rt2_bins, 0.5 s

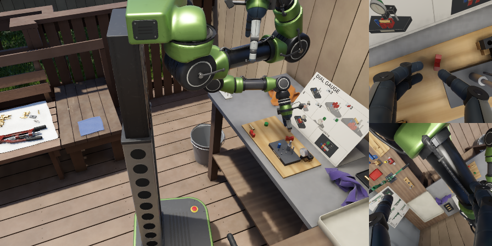R 264 -213 1601, 2 0 -100, 23 97 0, 126, tips 0 -75 146, 12 74 147, -12 74 147. L 633 134 941, 31 -2 -95, -13 -99 -2, 25, tips 0 21 145, 12 -20 146, -12 -20 146. Base. Camera 5 -1002 2017, 6 75 -66, 100 -9 -1

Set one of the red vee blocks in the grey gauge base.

0 128 128 128 128 128 128 0 128 128 128 128 128 128 128 128 128 131 122 115 130 129 124 205 128 128 128 128 128 128 128 128 128 128 128 128
